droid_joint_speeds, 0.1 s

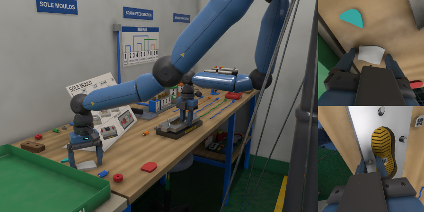R joints -13 -2 96 0 -94 -71, 420 -139 44, 1 0 -100, 99 -10 1, 30. L joints 20 33 42 0 -74 -51, 572 389 14, 0 0 -100, -52 -85 0, 87. Torso joints 831. Base. Camera -97 1017 477, 49 -83 -27, -86 -51 1

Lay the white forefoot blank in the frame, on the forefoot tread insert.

[0.00, 0.00, 0.00, 0.00, 0.00, 0.00, 0.85, 0.02, -0.12, 0.21, 0.00, -0.02, -0.02, 0.38, 0.000, 0.000, 0.000, 0.00]
